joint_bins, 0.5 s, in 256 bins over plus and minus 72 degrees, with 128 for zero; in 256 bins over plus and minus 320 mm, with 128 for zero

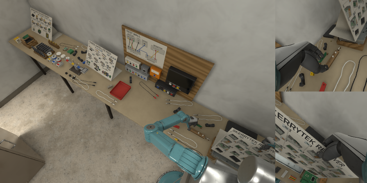R joints 78 44 -87 108 -121 79 -111, 454 -179 338, -26 1 -96, 96 -4 -26, 0, tips 17 42 122, 21 53 124, 5 55 124. L joints 16 54 -39 99 68 -41 0, 409 253 187, -12 -24 -96, -90 45 0, 32, tips 15 -24 124, 21 -70 126, 4 -70 125. Torso joints 521. Base. Camera -210 379 1418, 45 29 -84, 55 -83 1

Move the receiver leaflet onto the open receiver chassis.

128 127 128 126 128 127 127 0 128 128 128 128 128 128 128 128 128 128 128 128 128 128 128 128 84 128 128 128 128 128 128 128 128 128 128 128 128 128
